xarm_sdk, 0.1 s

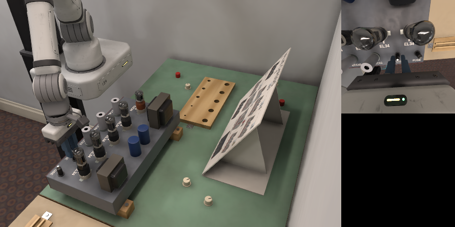R 319 -420 128, 0 0 -100, -2 -100 0, 16. Base. Camera 902 -896 795, -36 69 -62, 90 42 -6
arm.set_servo_cartesian([319.1, -419.8, 128.0, 179.8, -0.2, -0.9])
arm.set_gripper_position(121)
base.move(0.0, 0.0, 0.0)

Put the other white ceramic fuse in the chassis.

arm.set_servo_cartesian([319.1, -418.3, 126.8, 179.9, -0.2, -0.9])
arm.set_gripper_position(123)
base.move(0.1, 0.0, 0.0)
